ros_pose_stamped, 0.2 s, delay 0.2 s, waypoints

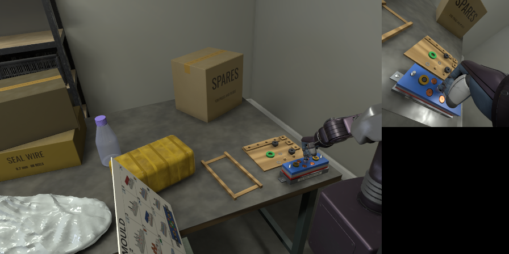R 467 -141 82, 2 0 -100, 100 3 2, 0, tips 17 36 68, 15 36 103, 5 36 62, -9 34 56, -18 32 50. Base. Camera -256 405 741, 84 -14 -52, -20 -98 -7
pose: {position: {x: 0.4665, y: -0.1407, z: 0.0820}, orientation: {x: 0.698, y: 0.716, z: 0.007, w: 0.004}}
gripper: {position: 0.0000}
thumb: {thumb_x: 0.0173, thumb_y: 0.0364, thumb_z: 0.0676}
index: {index_x: 0.0151, index_y: 0.0363, index_z: 0.1032}
middle: {middle_x: 0.0053, middle_y: 0.0365, middle_z: 0.0623}
ring: {ring_x: -0.0086, ring_y: 0.0340, ring_z: 0.0557}
little: {little_x: -0.0183, little_y: 0.0325, little_z: 0.0503}
base: {forward: 0.0000, left: 0.0000, turn_left: 0.000}

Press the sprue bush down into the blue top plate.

pose: {position: {x: 0.4673, y: -0.1470, z: 0.0700}, orientation: {x: 0.699, y: 0.715, z: 0.002, w: -0.002}}
thumb: {thumb_x: 0.0179, thumb_y: 0.0372, thumb_z: 0.0674}
index: {index_x: 0.0131, index_y: 0.0463, index_z: 0.1062}
middle: {middle_x: 0.0052, middle_y: 0.0363, middle_z: 0.0623}
ring: {ring_x: -0.0086, ring_y: 0.0340, ring_z: 0.0556}
little: {little_x: -0.0185, little_y: 0.0326, little_z: 0.0505}
base: {forward: 0.0000, left: -0.0001, turn_left: -0.001}
